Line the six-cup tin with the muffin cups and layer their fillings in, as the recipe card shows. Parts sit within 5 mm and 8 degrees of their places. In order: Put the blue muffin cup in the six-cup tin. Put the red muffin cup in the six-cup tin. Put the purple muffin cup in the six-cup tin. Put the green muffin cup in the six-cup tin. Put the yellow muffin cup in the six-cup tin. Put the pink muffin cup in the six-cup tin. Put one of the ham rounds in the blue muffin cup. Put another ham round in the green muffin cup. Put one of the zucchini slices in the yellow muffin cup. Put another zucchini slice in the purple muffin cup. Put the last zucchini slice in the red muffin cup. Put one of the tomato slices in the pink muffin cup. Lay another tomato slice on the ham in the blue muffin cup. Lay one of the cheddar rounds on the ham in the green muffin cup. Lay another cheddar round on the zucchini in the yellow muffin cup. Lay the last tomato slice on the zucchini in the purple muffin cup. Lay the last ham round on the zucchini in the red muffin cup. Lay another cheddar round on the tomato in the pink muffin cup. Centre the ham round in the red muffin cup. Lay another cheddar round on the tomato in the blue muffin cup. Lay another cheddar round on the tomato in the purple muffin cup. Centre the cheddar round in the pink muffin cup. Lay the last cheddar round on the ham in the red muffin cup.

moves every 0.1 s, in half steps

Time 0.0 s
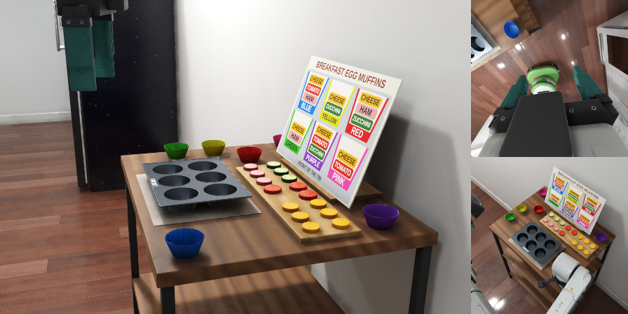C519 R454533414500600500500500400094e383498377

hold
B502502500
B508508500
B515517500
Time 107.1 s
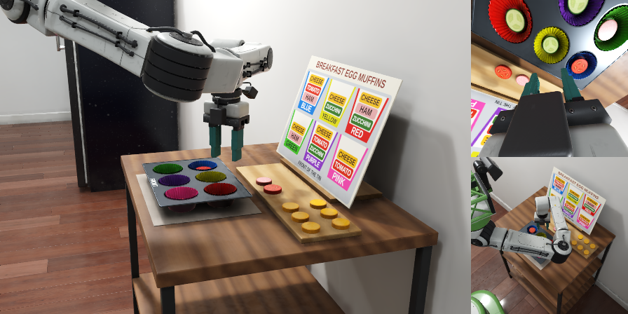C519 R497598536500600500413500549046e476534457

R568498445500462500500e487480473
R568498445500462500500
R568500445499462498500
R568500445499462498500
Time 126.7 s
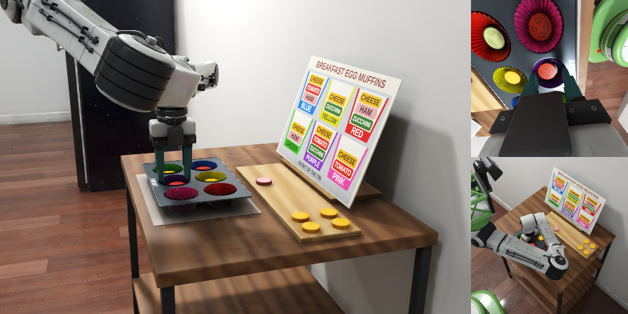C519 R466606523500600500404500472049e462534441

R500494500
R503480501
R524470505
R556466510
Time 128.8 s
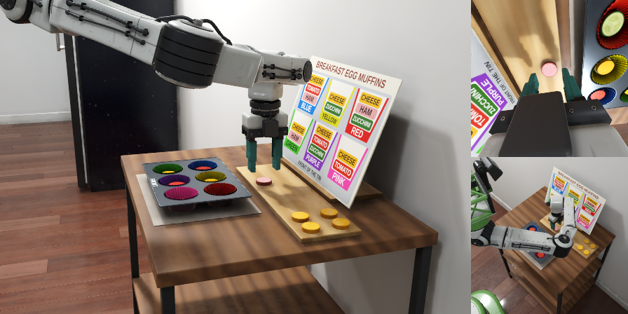C519 R517604533500600500404500472049e480530461

R500520500
R502528499
R502530499
R500524500
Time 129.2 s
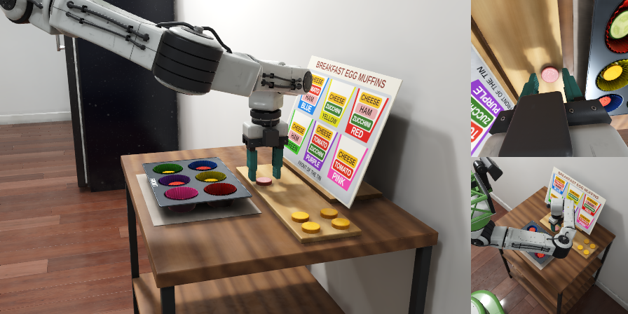C519 R517609533500600500404500472049e480532461

R498514501
hold
hold
R499498498500500500497
R499498498500500500496
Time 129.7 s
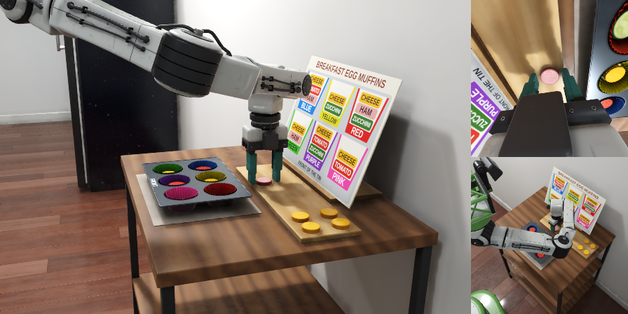C519 R517611533500600500404500472049e480533462

R500500500
hold
hold
hold
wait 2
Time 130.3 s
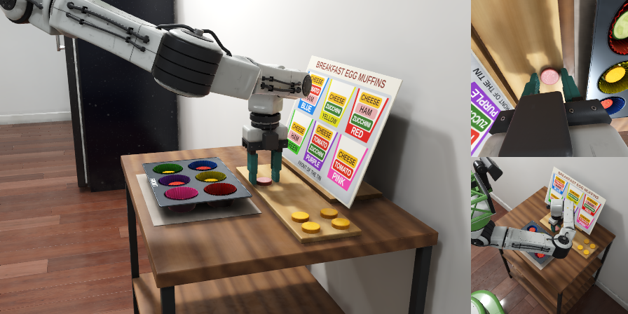C519 R517611533500600500404500472045e480533462

R500498500500500500497
hold
R500500500500500500497
hold
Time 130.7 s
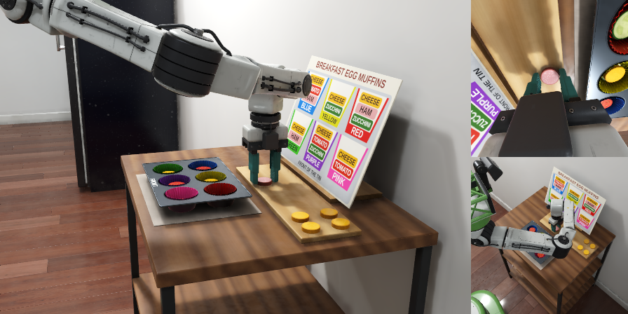C519 R517611533500600500404500472039e480533462

R500500500500500500497
hold
R500498500500500500497
hold
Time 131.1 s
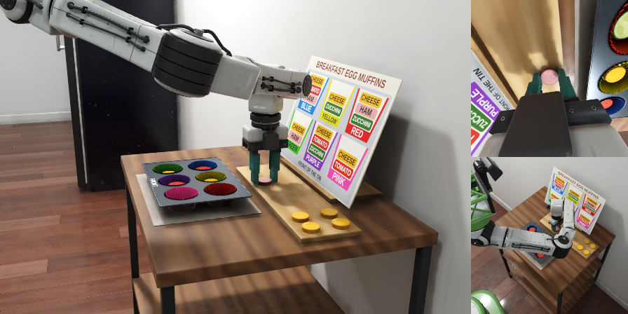C519 R517611533500600500404500472035e480533462

R499496498
R499486498
R496472498e498492492
R483454487e491482475
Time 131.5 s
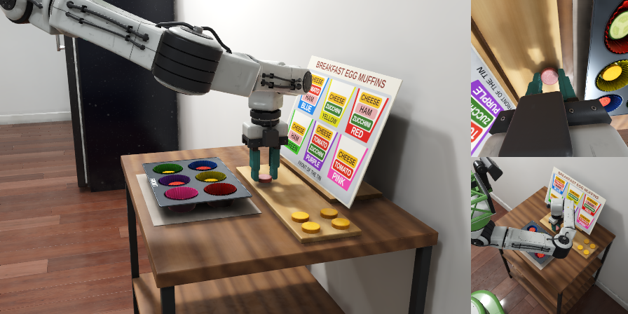C519 R517608532500600500404500472034e479532461

R466444469e480472456
R443454445e459478436
R426474431e442482422
R421494425e430492422
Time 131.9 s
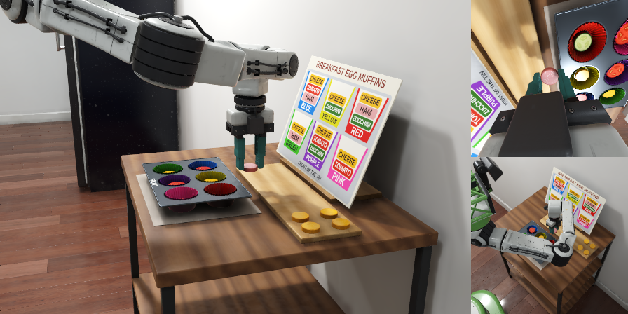C519 R506599522501600500404501472034e471527448

R423506429
R438518443
R457526460
R476526479
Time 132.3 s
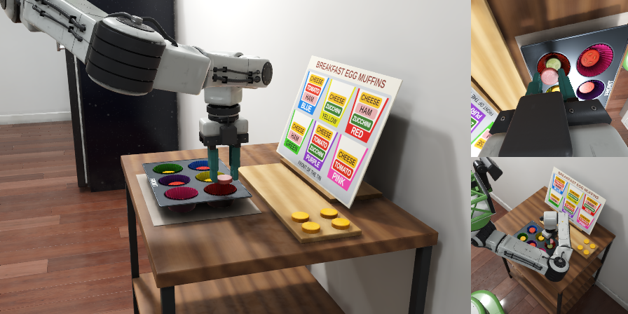C519 R493603510500600500404500472034e459528437

R491522492
hold
R500504500
hold
hold
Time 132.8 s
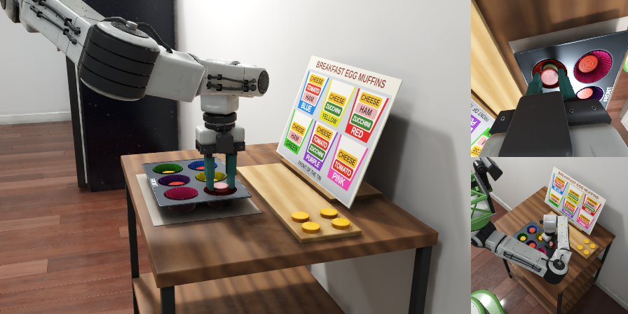C519 R492606509500600500404500472034e457529436

hold
R500500500500500500514
hold
hold
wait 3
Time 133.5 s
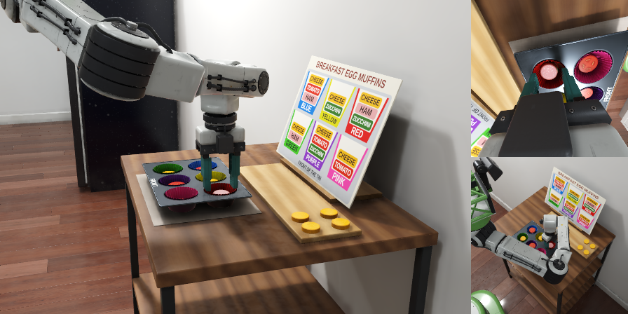C519 R492606509500600500404500472048e457529436

hold
hold
R497492502500500500497
R493482504
R476478514
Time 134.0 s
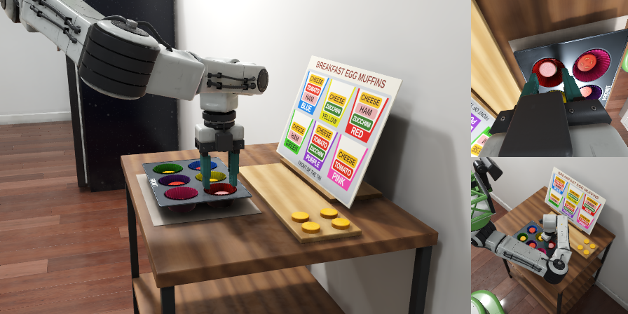C519 R492605509500600500404500472048e457528436

R448480530
R426486540500500500497
R416494546e508524514
R421502543500500500497
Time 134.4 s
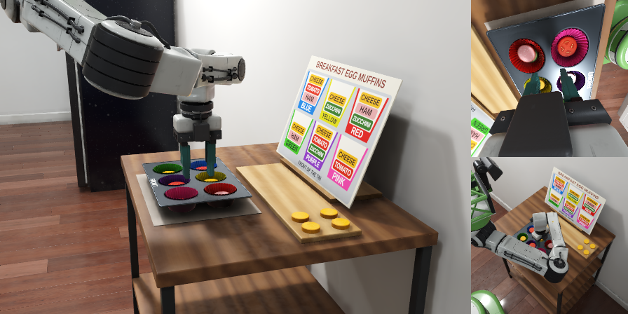C519 R478601517500600500404500472042e459530437

R434508538
R455510526500500500497
R474514515
R487516505501500502497
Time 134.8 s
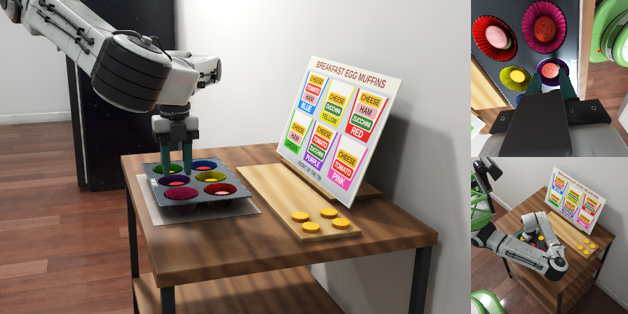C519 R467603522501600500404501472036e461535441

R495518503
R498520501500500500497
R500520500
R502516499500500500497
